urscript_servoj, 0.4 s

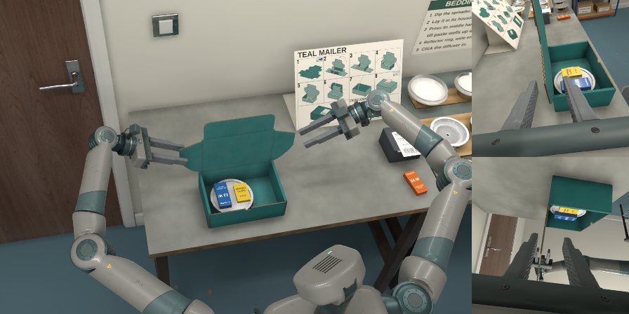R joints 101 45 -95 74 -26 68 -72, 703 -164 200, -1 88 -47, -100 -1 0, 44. L joints 88 48 -71 66 139 -83 -68, 707 245 200, 0 -88 -47, -100 0 0, 45. Torso joints 524. Base. Camera -414 402 1623, 60 -18 -78, -23 -97 5
servoj([1.7595, 0.7935, -1.6663, 1.2874, -0.4586, 1.1862, -1.2584]) # right
rq_move(167) # right
servoj([1.5354, 0.8330, -1.2325, 1.1521, 2.4344, -1.4475, -1.1879]) # left
rq_move(166) # left
set_torso([0.524])
set_base([0.000, 0.000, 0.0000])

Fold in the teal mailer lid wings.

servoj([1.7419, 0.6968, -1.6570, 1.1112, -0.4480, 1.2558, -1.2975]) # right
rq_move(173) # right
servoj([1.5419, 0.7679, -1.2591, 1.2521, 2.4062, -1.3056, -1.1055]) # left
rq_move(224) # left
set_base([0.000, 0.000, 0.0002])
